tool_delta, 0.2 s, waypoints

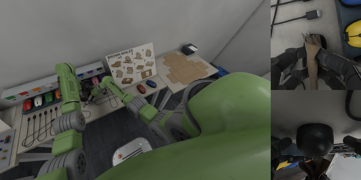R -397 678 388, -80 57 -16, 20 1 -98, 77, tips 19 -43 146, 18 49 146, -18 95 135, -18 -69 147. L -421 631 387, -10 99 -2, -22 0 97, 2, tips 19 2 147, 18 -16 147, -18 -12 147, -18 6 147. Base. Camera 1490, 0 83 56, 100 0 0

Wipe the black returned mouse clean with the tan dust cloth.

R501500499500500501477t500513500i500483500m500500500r500494497 L501499499500501501498t500488494i500518493m500517493r500483492 B500499500
